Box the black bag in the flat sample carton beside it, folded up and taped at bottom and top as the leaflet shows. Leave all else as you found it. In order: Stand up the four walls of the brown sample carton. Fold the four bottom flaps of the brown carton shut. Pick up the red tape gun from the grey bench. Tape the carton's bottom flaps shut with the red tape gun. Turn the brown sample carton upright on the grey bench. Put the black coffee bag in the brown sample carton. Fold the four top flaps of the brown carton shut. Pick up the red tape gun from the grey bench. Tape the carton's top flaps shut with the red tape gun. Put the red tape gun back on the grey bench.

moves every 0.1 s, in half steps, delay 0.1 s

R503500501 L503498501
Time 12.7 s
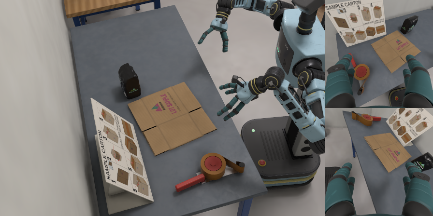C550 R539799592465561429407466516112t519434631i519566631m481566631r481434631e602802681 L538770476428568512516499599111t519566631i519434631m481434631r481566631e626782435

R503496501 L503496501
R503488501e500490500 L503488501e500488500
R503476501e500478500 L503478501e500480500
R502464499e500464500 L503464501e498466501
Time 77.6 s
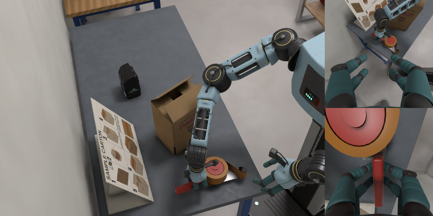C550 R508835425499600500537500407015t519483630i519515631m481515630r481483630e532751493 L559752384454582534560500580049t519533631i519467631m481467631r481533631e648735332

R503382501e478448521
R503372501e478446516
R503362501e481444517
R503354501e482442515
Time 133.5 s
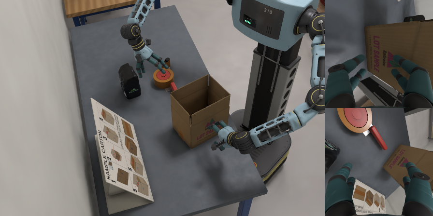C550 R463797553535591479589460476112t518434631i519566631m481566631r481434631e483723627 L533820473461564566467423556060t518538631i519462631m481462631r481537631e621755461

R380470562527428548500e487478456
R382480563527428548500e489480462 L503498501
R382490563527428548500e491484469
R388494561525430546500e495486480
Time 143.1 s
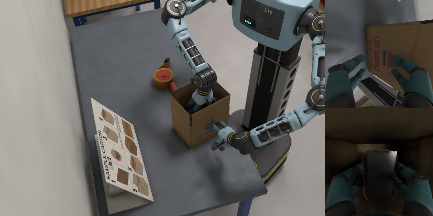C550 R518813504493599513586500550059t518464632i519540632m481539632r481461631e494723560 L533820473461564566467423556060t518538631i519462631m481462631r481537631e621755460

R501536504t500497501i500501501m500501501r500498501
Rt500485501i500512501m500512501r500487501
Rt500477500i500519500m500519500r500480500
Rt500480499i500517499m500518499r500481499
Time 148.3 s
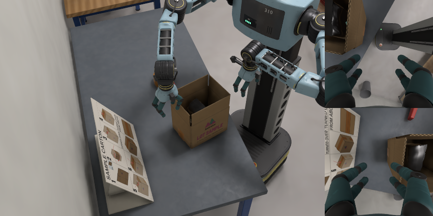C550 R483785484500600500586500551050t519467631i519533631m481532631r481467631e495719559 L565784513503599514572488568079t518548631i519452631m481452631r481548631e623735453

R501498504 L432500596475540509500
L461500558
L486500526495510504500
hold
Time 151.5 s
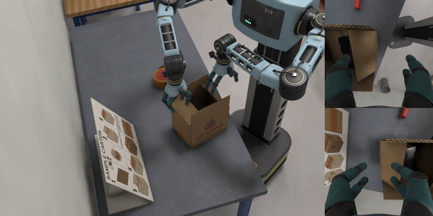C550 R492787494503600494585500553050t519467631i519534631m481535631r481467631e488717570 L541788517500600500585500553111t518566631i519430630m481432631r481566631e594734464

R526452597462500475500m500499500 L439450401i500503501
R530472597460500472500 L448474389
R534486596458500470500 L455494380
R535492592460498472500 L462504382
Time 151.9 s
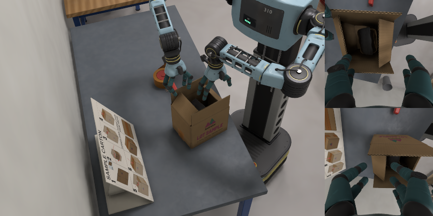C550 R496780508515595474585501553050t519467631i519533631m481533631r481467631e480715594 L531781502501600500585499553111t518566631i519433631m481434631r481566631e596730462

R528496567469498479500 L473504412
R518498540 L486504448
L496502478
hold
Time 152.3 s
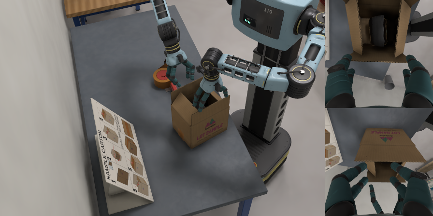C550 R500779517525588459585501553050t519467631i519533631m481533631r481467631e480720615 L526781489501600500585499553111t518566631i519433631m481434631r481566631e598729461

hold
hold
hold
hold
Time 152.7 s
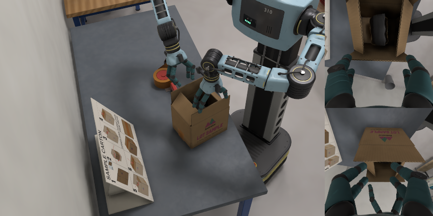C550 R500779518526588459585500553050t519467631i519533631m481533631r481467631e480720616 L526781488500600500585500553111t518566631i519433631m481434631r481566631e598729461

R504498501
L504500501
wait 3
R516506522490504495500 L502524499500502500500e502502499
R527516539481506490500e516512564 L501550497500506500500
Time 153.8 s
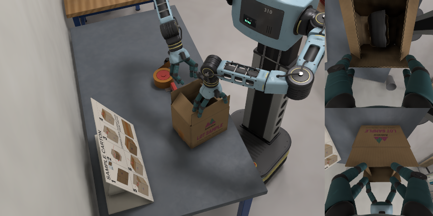C550 R504783523528583451586501551050t519467631i519533631m481533631r481467631e482722624 L526790488501600500586500551111t518566631i519433631m481434631r481566631e598732461

R513512493499500498500 L501576502
R512504487 L503570501
R518500479 L503550503i500502501
R520502472 Lt500498501
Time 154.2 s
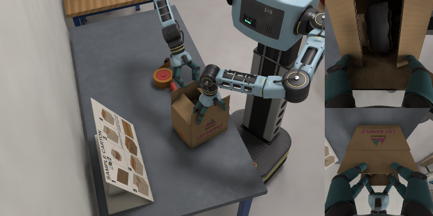C550 R506787522529582451586500551050t519467631i519533631m481533631r481467631e482724622 L526803489500600500586500551111t518567631i519432630m481434631r481566631e597739463

R521506465 Li500503501
R523512462 Li500503501
R524518460
R525524462t500500501 Li500503501
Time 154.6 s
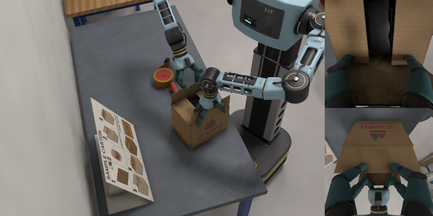C550 R509788518529582451586500551050t519467631i519533631m481533631r481467631e480724618 L526805489500600500586500551111t518566631i519433631m481434631r481566631e597739463

R525532463 Lt501499500
R522540467
R517546477t500499501 Li500503502
R510548486 L504500499
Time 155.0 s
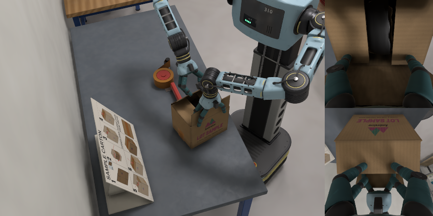C550 R512793512529582451586500551049t519468631i519533631m481533631r481467631e479726609 L526806489500600500586500551111t519566631i519433630m481434631r481566631e597739463

R505546496t500498500 L504466499i500504502
R503544503 L505426496
R499540504 L506392494i500502500
R500534506 L507378491t500501500i500499499e507442485
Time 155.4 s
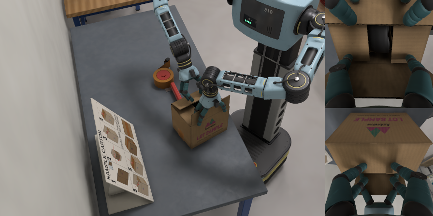C550 R513799511529582450586500551050t518467631i519533631m481533631r481467631e479728608 L526800488500600500586500551111t519565631i519436632m481434631r481566631e598736462

L514390480i500498499
R500516506 L521416469i500498499
Ri500500501 L526464461
L526508459
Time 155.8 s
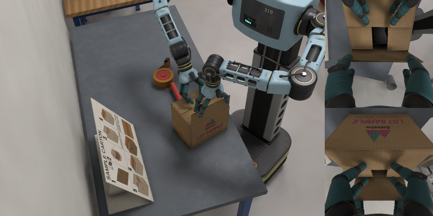C550 R513801511529582450586500551050t518466631i519533631m481533631r481467631e479729608 L528785486500600500586500551111t519566631i519435631m481434631r481566631e600730460

R499510504i500501501 L515536478
Rt501501500 L499542503
Ri500502501 L485532524
Rt501502500 L479522537
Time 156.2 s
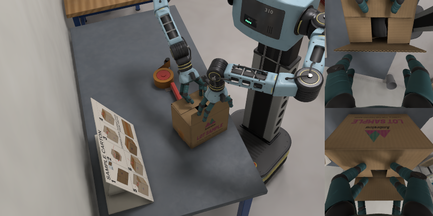C550 R513801511529582451586500551050t518466631i519532631m481533631r481467631e479729608 L531788481500600500586500551111t519566631i519434631m481434631r481566631e603731458

Rt502502501 L477520542
Ri500502501 L477522542
L477528542
L478534540
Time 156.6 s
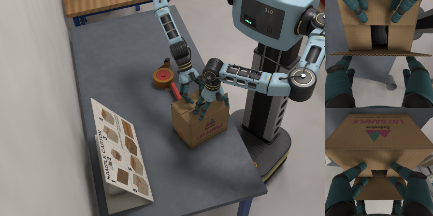C550 R513801511529582450586500551050t518466632i519533631m481533631r481467631e479729608 L527791486500600500586500551111t518567631i519434631m481434631r481566631e599733461

R499512504t501502500 L482542534
Ri500502501 L486546526t501498501i500501501
Rt501502499 L490546519
L495544510
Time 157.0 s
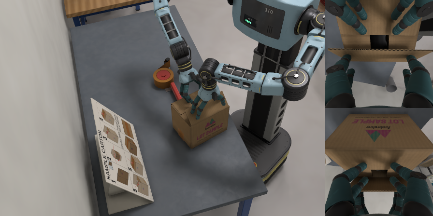C550 R513801511529582450586501551050t519466632i519533631m481533631r481467631e479729607 L524796492500600500586500551111t518568630i519433630m481434631r481566631e595736463

L498544505t500497501e498510505
L501540502t500496501i500503502e498512505
L502530499i500504502e499506503
hold
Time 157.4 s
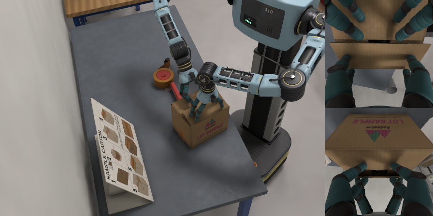C550 R513801511529582450586500551049t519467631i519533631m481533631r481467631e479729607 L524802493500600500586500551111t519567631i519432630m481434631r481566631e594738465

Ri500503501 Li500505502
hold
Lt499497502i500505502
Li500506502
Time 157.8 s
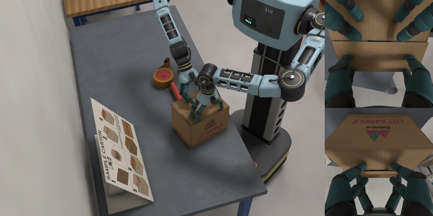C550 R513801511529582450586500551049t519467631i519533631m481533631r481467631e479729607 L524804493500600500586500551111t519566631i519432631m481434631r481566631e594739465

hold
Lt499497501
R501510504 L501500497i500505501
R501498504i500503500 L502488499i500505501
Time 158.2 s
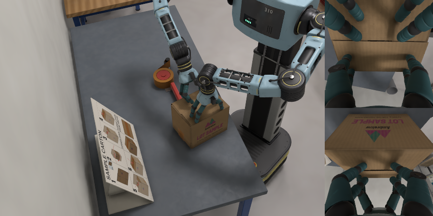C550 R513801511529582450586500551049t519467631i519533631m481533631r481467631e479729607 L524804493500600500586500551111t519566631i519433631m481434631r481566631e594739465

R503482501e499488498 L503470497t499497501
R500456506t501501501e499474509 L509446488t499497501
R496432514t500501501e500472525 L515428478
R489424527i500499500e503470544 L524424466
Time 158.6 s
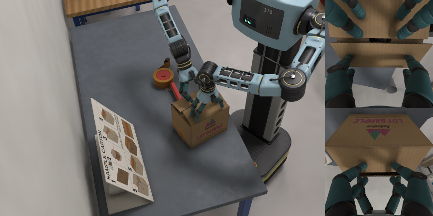C550 R512796511529582451586500551051t519468631i519535631m481533631r481467631e479726609 L524798492500600500586500551111t518564632i519437632m481434631r481566631e595736463

R482426538 L530428458i500500501
R476430545t500499500i500498500 L532434453t501502499i500497499
R476436547 L531440455t501503499
R483454536 L524458466i500497499
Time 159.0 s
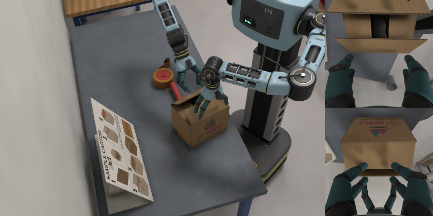C550 R509787517529582450586500551050t519468632i519534631m481533631r481467631e480723616 L528788486500600500586500551111t518564632i519436632m481434631r481566631e599732460

hold
Rt499499499 L507490491
R501496502
hold
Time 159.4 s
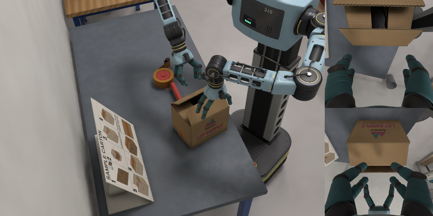C550 R508782520529582450586500551050t519467631i519534631m481533631r481467631e481722622 L530784482500600500586500551111t519566631i519434631m481434631r481566631e603730458

hold
R484514544516504509500m500499500
R465532587531508516500t500505500i500491499m500492499r500508499
R451554619544510523500t500503500i500497500m500497500r500502500
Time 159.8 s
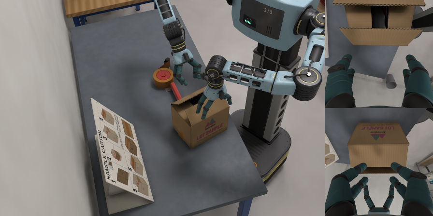C550 R506783523527584453586500550050t518467631i519533631m481533631r481467631e481722622 L530784482500600500586500551111t519566631i519434631m481434631r481566631e602730458

R450574628547512524500t500507499i500489498m500489498r500511498
R450594622547512524500t501500500i500502500m500501500r500499500
R453612614544510523500
R458624604542510521500t500497501m500505501e501516502
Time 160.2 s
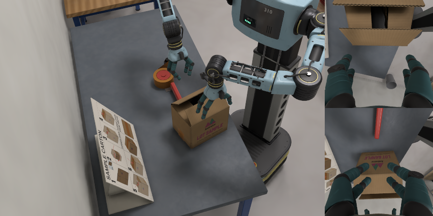C550 R498795542515595473589499545039t519471630i519527631m481527630r481473630e484723630 L530784482500600500586500551111t519566631i519434631m481434631r481566631e602730458

R462632596539508520500
R464636591536508519500i500501500
R467634586533506516500
R478600563524506513500
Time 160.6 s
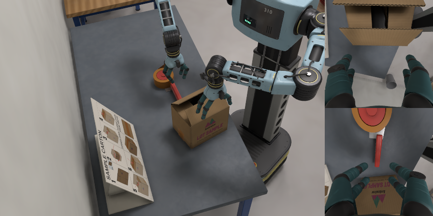C550 R491815557504600492592499540045t518469631i519531631m481530631r481470631e484726630 L530784482500600500586500551111t519566631i519434631m481434631r481566631e602730458

hold
R498524518
hold
hold
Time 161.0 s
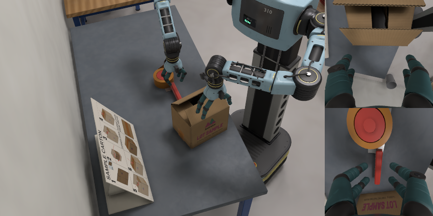C550 R489825563500600500592500539045t518469631i519531631m481530631r481470631e484729628 L530784482500600500586500551111t519566631i519434631m481434631r481566631e602730458

hold
R501538502500508500500
R501572502500516500500t500501500m500499500
R501590504t500506499i500491499m500491498r500508499e488530449
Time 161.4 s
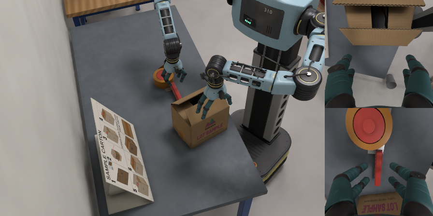C550 R489830564500600500593500536045t518469631i519531631m481530631r481470631e483731626 L530784482500600500586500551111t519566631i519434631m481434631r481566631e602730458

R503584501500510500500t500505500i500496500m500495500r500504501e490528455
R503564501t500502500i500498500m500499500r500501500
R503544501t500508499i500489498m500489498r500511498
R503524501t500501500i500500501m500499500r500501500
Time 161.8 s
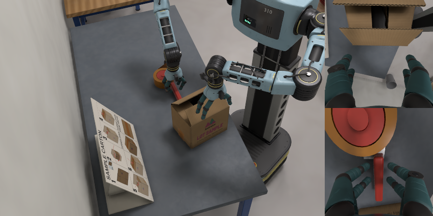C550 R489841564501600500595499532036t518474631i519526631m481526631r481474631e482734621 L530784482500600500586500551111t519566631i519434631m481434631r481566631e602730458

Rt500506499i500491498m500491498r500510498
Rt500498501i500504501m500504501r500496501
Rt500504500i500496500m500498501r500503501
Rt500504500i500497501m500498501
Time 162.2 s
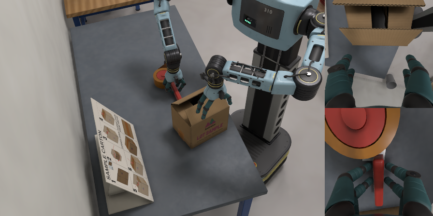C550 R489843564500600500595500531027t518478631i519521630m481521630r481479630e482735619 L530784482500600500586500551111t519566631i519434631m481434631r481566631e602730458

Rt500505500
Rt500504500i500496500m500496500r500504500
Rt500499500i500496500m500496500r500505500
Rt500501500i500499500m500501500r500501500
Rt500510496i500485494m500486494r500515494
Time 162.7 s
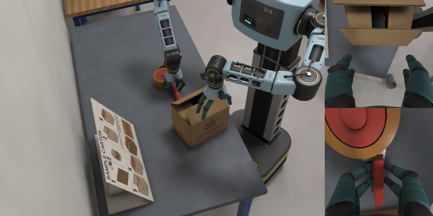C550 R489843564500600500595500531020t518481631i519517631m481517631r481482631e482735619 L530784482500600500586500551111t519566631i519434631m481434631r481566631e602730458

Rt500521491i500472485m500472485r500529485
Rt500526486i500462476m500463477r500538476
Rt500525487
hold
Rt500524488
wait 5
R502496499
hold
hold
R504486499
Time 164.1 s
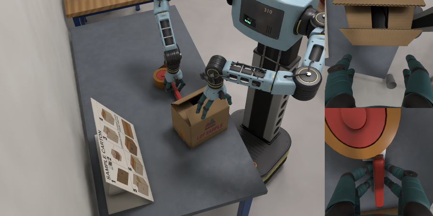C550 R488843564501600500595499531015t518484630i519516630m481516630r481484630e482735619 L530784482500600500586500551111t519566631i519434631m481434631r481566631e602730458

R504472499
R504454499
R503436501501500502500
R503416501
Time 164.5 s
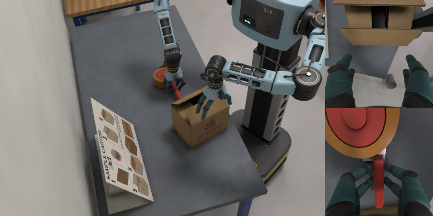C550 R489840563501600499595499531015t518484630i519516630m481516630r481484630e482734621 L530784482500600500586500551111t519566631i519434631m481434631r481566631e602730458

R503396501
R502382499
R502382499
R504410499
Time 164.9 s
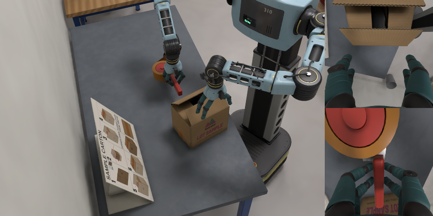C550 R489826564500600499595500531015t518484630i519516630m481516630r481484630e484729628 L530784482500600500586500551111t519566631i519434631m481434631r481566631e602730458

R504446501
hold
hold
R502494499
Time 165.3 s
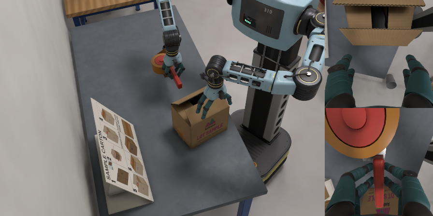C550 R489815564501600499595500531015t518484630i519515630m481516630r481484630e486727633 L530784482500600500586500551111t519566631i519434631m481434631r481566631e602730458

hold
Lt500506497i500494497m500494497r500506497
Lt500518489i500482489m500482489r500518489
Lt500527482i500473482m500472482r500528482
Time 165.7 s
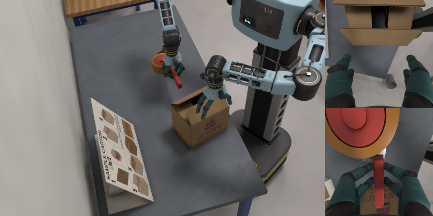C550 R489815564501600499595500531015t518484630i519515630m481516630r481484630e486727633 L530784482500600500586500551111t519570629i519431630m481431630r481569630e602730458

hold
hold
Lm500495496
hold
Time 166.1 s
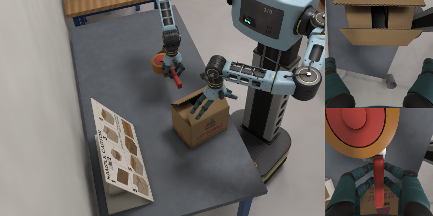C550 R489815564501600499595500531015t518484630i519515630m481516630r481484630e486727633 L530784482500600500586500551111t519593614i519408615m481405613r481594613e602730458

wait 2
L499486515492524503500
L493474528485550505500
L489466542479570505500
L487466547477578506500
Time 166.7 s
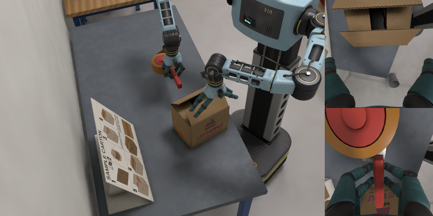C550 R489815563501600499595500531015t518484630i519515630m481516630r481484630e486727633 L529783484499600497591502542111t519593614i519408615m481405613r481595613e602729459

L487472547477580506500
L486480545475582507500e475478513
L488492545475582507500e477478512
L489504546475582507500
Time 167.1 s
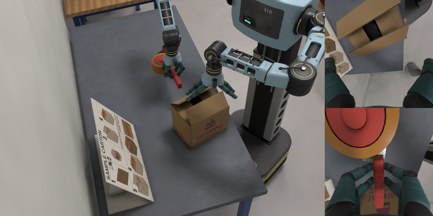C550 R489815564501600499595500531015t518484630i519515630m481516630r481484630e486727633 L526778491492599486600508501111t519593614i519408615m481405613r481595613e598725460

L489516546475582507500
L489528546477582506500
L488538545477582506500
L489548546477582506500
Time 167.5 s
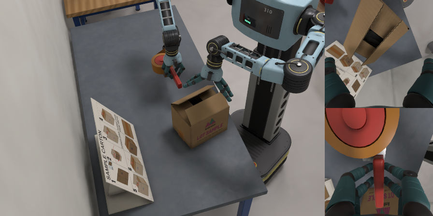C550 R489815564501600499595500531015t518484630i519515630m481516630r481484630e486727633 L523781498479595478587508451111t519593614i519408615m481405613r481595613e594724462

L489558546475582507500
L490560544477578506500e486508509
Re495496491 L492546532483558506500e492504507
L498526518491534503500e495502504
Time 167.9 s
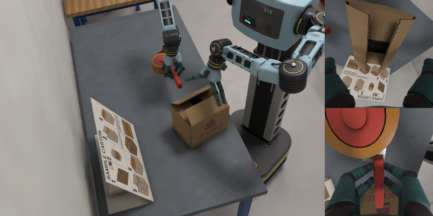C550 R489815564501600499595500531015t518484630i519515630m481516630r481484630e486727633 L521788504468592477562502422111t519593614i519408615m481405613r481595613e592726464

hold
hold
hold
hold
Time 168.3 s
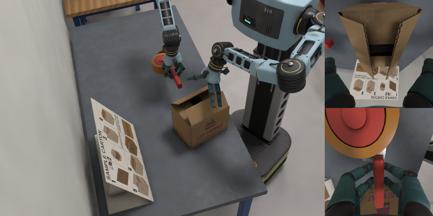C550 R489815564501600499595500531015t518484630i519515630m481516630r481484630e486726633 L520792507464591479550500413111t519593614i519408615m481405613r481595613e592726464

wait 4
L504498499
hold
hold
R492492490497506503500 L501532496500502500500
R482486479491512503500 L497564492
R474484469485518505500 L498582494500504500500
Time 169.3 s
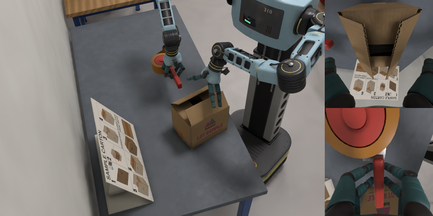C550 R488815563501600499595500531015t518484630i519515630m481516630r481484630e486726633 L520792506464591479550500413111t519593614i519408615m481405613r481595613e592726464

R473482465483518506500 L499576496t500499501i500501500m500502501r500498501
R473484465481520507500 L502564499t500497503i500505504m500505504r500495504
R471482466481520507500 L504552501t500495504i500505503
R471480466481520507500 L504534501501500502500t500488507i500513508m500512507r500488507
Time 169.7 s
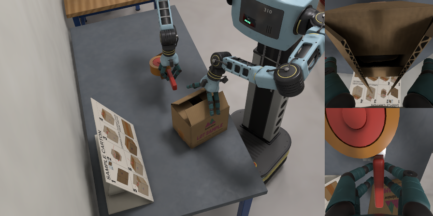C550 R484813558498599490598504522015t518484630i519515630m481516630r481484630e486726633 L519804506464591479548499413111t519592615i519410617m481407615r481593615e591732465

R471478466480520505500t500523489i500463476 L503518497501502502500t500489506i500512508m500512507r500488507
R470478464480518505500 L495508487499512503500t500505496i500499500m500512507r500489507
R468478465480518505500 L484508478497526503500t500497502i500508505m500504502r500496502
R468480463480518505500 L474506469498538505500i500511507m500501501r500499501
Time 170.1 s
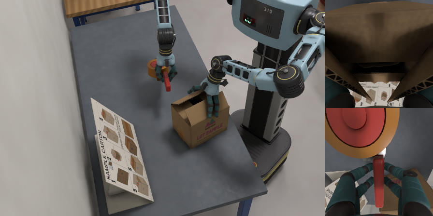C550 R479810553494598479599508510015t518484630i519515630m481516630r481484630e486726634 L519808505463591480547500412111t519586619i519412617m481420622r481581622e592734465

R468478465480518503500 L470502464496542506500t500494504i500511507r500499501
R468476463480518503500 L467502461496544506500r500497502
R468476465480518503500 L465502461496546506500i500509506e511482490
R466476465480518503500 L465504461496546506500
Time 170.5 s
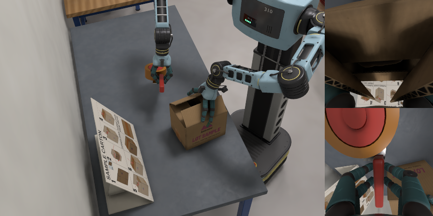C550 R474808547490594468600510500015t518484630i519515630m481516630r481484630e486726634 L515808501457590488529501404111t519586619i519412617m481420623r481581622e595733463

R469476466479518501500 L466504463496546506500
R469474466479518501500 L466504463496546508500
R469476466479516501500 L465504461498546507500
R468474465479516501500 L463504462498546507500
